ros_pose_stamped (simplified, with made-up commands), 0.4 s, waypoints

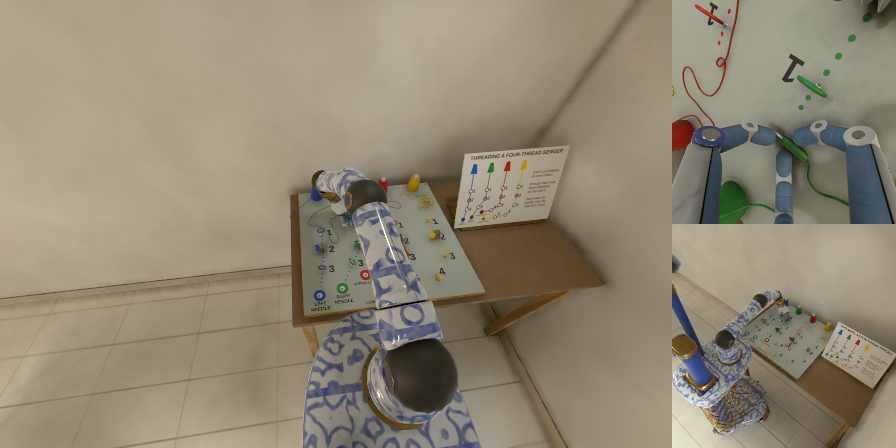R 666 -6 786, 3 -49 -87, -4 87 -49, 22, tips 0 -19 132, 17 10 132, -16 9 132. Base. Head -6 51. Camera 15 142 1569, 62 -7 -78, -11 -99 0
pose: {position: {x: 0.6660, y: -0.0057, z: 0.7860}, orientation: {x: -0.024, y: 0.967, z: -0.255, w: 0.010}}
gripper: {position: 0.0218}
thumb: {thumb_x: 0.0000, thumb_y: -0.0189, thumb_z: 0.1324}
index: {index_x: 0.0165, index_y: 0.0097, index_z: 0.1319}
middle: {middle_x: -0.0163, middle_y: 0.0093, middle_z: 0.1324}
base: {forward: 0.0000, left: 0.0000, turn_left: 0.000}
head: {pan: -0.113, tilt: 0.897}

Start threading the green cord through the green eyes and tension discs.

pose: {position: {x: 0.6661, y: -0.0064, z: 0.7966}, orientation: {x: -0.024, y: 0.966, z: -0.255, w: 0.010}}
gripper: {position: 0.0240}
index: {index_x: 0.0166, index_y: 0.0100, index_z: 0.1329}
middle: {middle_x: -0.0174, middle_y: 0.0101, middle_z: 0.1331}
base: {forward: 0.0001, left: 0.0000, turn_left: 0.000}
head: {pan: -0.111, tilt: 0.897}
